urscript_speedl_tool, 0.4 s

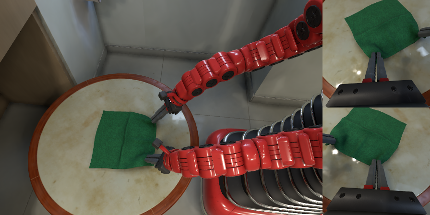R -22 810 434, -59 78 -19, -30 0 95, 3. L -39 810 269, -55 78 29, 47 0 88, 3. Camera 1264, 1 86 52, 100 -1 0

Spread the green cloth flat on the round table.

speedl(in_tool([-0.010, -0.018, 0.037, 0.00, 0.00, 0.00]), a=5) # right
rq_move(239) # right
speedl(in_tool([-0.009, 0.019, 0.037, 0.00, 0.00, 0.00]), a=5) # left
rq_move(244) # left
